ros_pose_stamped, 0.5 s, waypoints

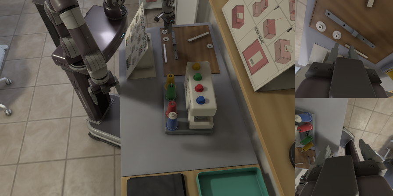R 274 -327 378, 0 0 -100, -64 -76 -1, 94. L 280 434 124, 3 2 -100, 74 -68 1, 35. Base. Camera 696 -778 1226, -25 49 -83, 92 39 -5
right_pose: {position: {x: 0.2744, y: -0.3273, z: 0.3776}, orientation: {x: -0.939, y: 0.343, z: -0.001, w: 0.003}}
right_gripper: {position: 0.0940}
left_pose: {position: {x: 0.2803, y: 0.4342, z: 0.1236}, orientation: {x: -0.915, y: -0.403, z: -0.019, w: 0.004}}
left_gripper: {position: 0.0350}
base: {forward: 0.0000, left: 0.0000, turn_left: 0.000}

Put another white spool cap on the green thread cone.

right_pose: {position: {x: 0.2744, y: -0.3265, z: 0.3777}, orientation: {x: -0.939, y: 0.343, z: -0.001, w: 0.002}}
left_pose: {position: {x: 0.2234, y: 0.5293, z: 0.0596}, orientation: {x: -0.848, y: -0.531, z: 0.000, w: 0.001}}
